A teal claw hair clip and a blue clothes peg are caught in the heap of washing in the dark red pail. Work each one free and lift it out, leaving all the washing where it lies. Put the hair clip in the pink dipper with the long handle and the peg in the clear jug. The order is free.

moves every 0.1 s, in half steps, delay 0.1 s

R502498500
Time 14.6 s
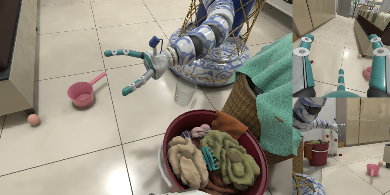C550 R483590339410519460469538587142t500418647i571541647m429541647e580581425

R509494498502496499500
R519492496507492497500e515490506
R539488493514484495500e530478511
R557482487520476494500e542462514
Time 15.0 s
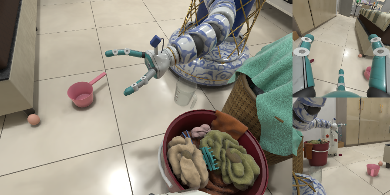C550 R485590339412521458467536587142t500418647i571541647m429541647e581580425

R570480483524470493500e548444515
R572478484526468494500e548436515
R574478484527468492500e542446512
R574482484527468492500e532454505
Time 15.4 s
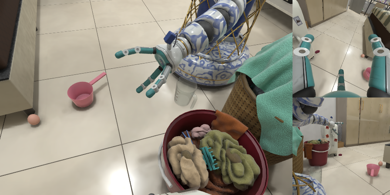C550 R497587336422532447453526584142t500418647i571541647m429541647e589571428

R574480482527470492500e527464500
R576480481527468492500e523468497
R576476481527468492500e520470492
R574476480527468492500e515472489
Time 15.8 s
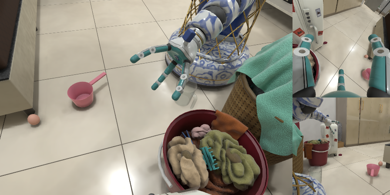C550 R509584332435545439439516577142t500418647i571541647m429541647e594564429

R577474479527468492500
R574478480529468490500e502482476
R572478482529468490500
R575474478527468490500
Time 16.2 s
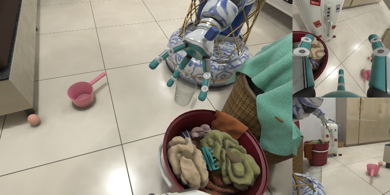C550 R523581329449558436425508566142t500418647i571541647m429541647e597558427

R574476480527468490500e483488459
R574478480527468490500
R572474480529466490500
R575474478529466490500
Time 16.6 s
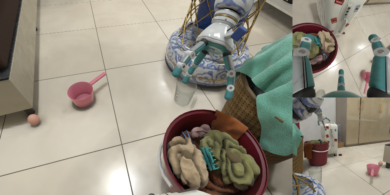C550 R536578325465570438414503552142t500418647i571541647m429541647e596555421

R572476480527468490500
R570478481527468490500
R570480481529468490500
R571478480527466490500e466448451
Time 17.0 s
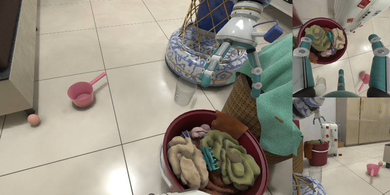C550 R549575322480581445406500534142t500418647i571541647m429541647e594547414

R566478481527470490500e462452452
R559484483523472489500
R549484485520478492500
R537488490516482493500
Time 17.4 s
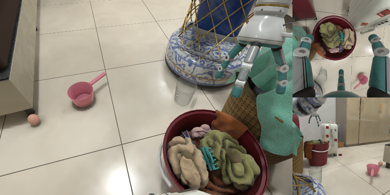C550 R561572319493589455401501517142t500418647i571541647m429541647e589538406

R526492494512488494500e474484478
R513494497
hold
R502498500500498498500
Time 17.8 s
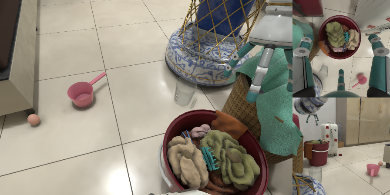C550 R566571318499592461401503510142t500418647i571541647m429541647e585535402

hold
hold
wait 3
R501496502
R503496503
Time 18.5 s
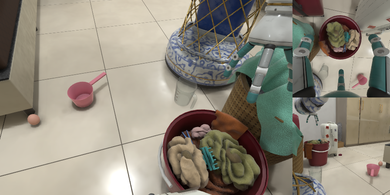C550 R566571318499592461401503509142t500418647i571541647m429541647e584534402

hold
R502498500
hold
hold
hold
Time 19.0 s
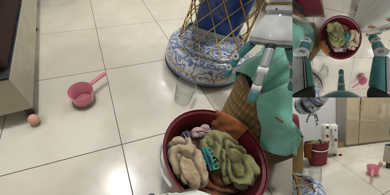C550 R566571318499592461401503509142t500418647i571541647m429541647e584534402

R502502500
R502514500e498516500
R501530502e500532500
R500548502e498550500
R500560500e498558501
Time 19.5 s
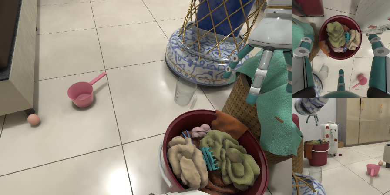C550 R566573318499592461401503509142t500418647i571541647m429541647e584537402

R500568500e498566500
R502562500e500562500
R501554502e500556498
R501546502e500550500
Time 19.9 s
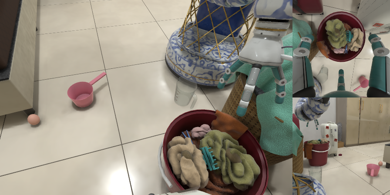C550 R566584318499592461401503509142t500418647i571541647m429541647e584547402

R500550502e500554500
R500550500e499554498
R500548500e498550500
R502542500e499546498
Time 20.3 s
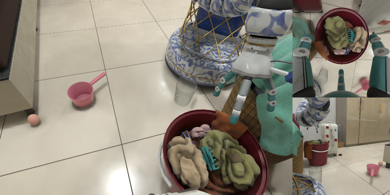C550 R566593318500592461401503509142t500418647i571541647m429541647e584556402

R500532500e499540498
R502518500
hold
hold
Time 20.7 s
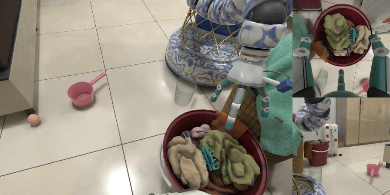C550 R566599318499592461401503509142t500418647i571541647m429541647e584563402

hold
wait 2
R496504493501506504500t500512500i490494500m510494500
R490508483502512509500
R480516471505520515500t500511500i491495500m509495500
